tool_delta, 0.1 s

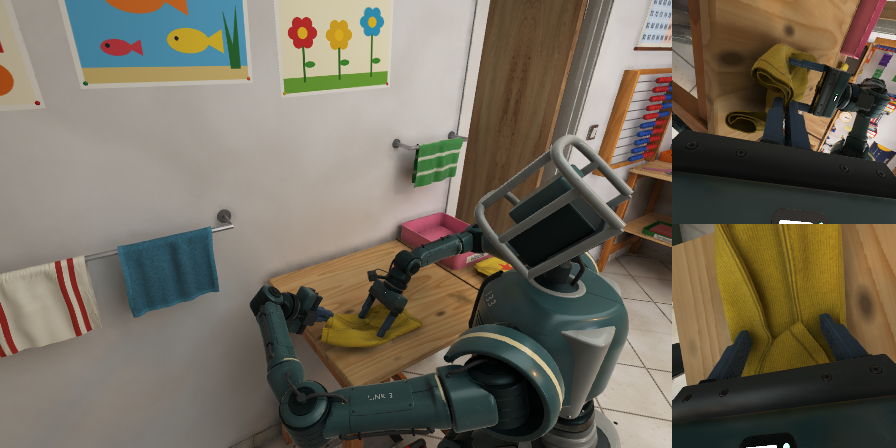R 114 742 878, -48 83 -29, -51 0 86, 84. L -16 663 814, 67 57 48, 49 -82 30, 5. Base. Camera 762, 0 43 90, 100 -1 0

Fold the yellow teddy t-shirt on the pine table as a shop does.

R498500502500500500501 L500519502509500501501 B500500500
